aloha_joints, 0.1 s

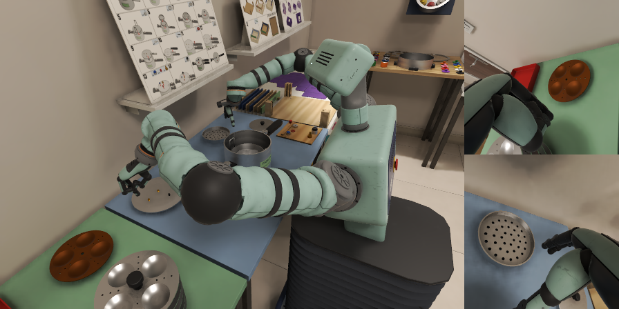R joints 121 59 -107 93 -129 91 -105, 621 -228 126, -4 2 -100, 74 -67 -4, 81, tips 13 -14 102, 18 90 104, 3 91 104. L joints 143 90 -122 109 -131 99 -118, 534 390 217, 0 0 -100, -64 -77 0, 0, tips 18 -37 68, 15 -40 104, 5 -37 63. Torso joints 165. Base. Camera 29 708 685, 44 -70 -56, -86 -50 -5
[2.490, 1.565, -2.127, 1.898, -2.295, 1.720, -2.064, 0.00, 0.018, -0.037, 0.068, 0.015, -0.040, 0.104, 0.005, -0.037, 0.063, 2.107, 1.031, -1.870, 1.617, -2.252, 1.594, -1.833, 1.00, 0.013, -0.014, 0.102, 0.018, 0.090, 0.104, 0.003, 0.091, 0.104, 0.165, 0.000, 0.000, 0.000]

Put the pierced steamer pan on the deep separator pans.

[2.490, 1.565, -2.127, 1.898, -2.295, 1.721, -2.065, 0.00, 0.018, -0.037, 0.068, 0.014, -0.040, 0.104, 0.005, -0.037, 0.063, 2.003, 0.966, -1.852, 1.423, -2.251, 1.464, -1.887, 1.00, 0.013, -0.012, 0.103, 0.018, 0.090, 0.103, 0.003, 0.090, 0.104, 0.165, 0.000, 0.000, 0.000]
